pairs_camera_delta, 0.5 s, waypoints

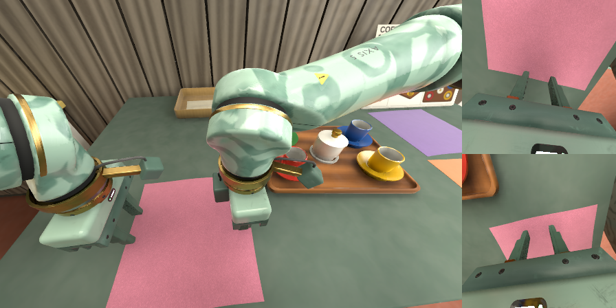R 19 112 301, 0 69 72, 12 71 -69, 40. L -185 130 285, 0 68 74, 13 73 -67, 40. Base. Head -6 46. Camera 342, 0 -70 -72

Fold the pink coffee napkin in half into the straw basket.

R: position x=+1 y=+6 z=-2 rotation rx=-0.6 ry=-0.1 rz=+0.1 | L: position x=+1 y=+6 z=-2 rotation rx=-0.6 ry=+0.0 rz=+0.0 | base forward=+0 left=+0 turn_left=+0.0 | head pan=+0.1 tilt=+0.0
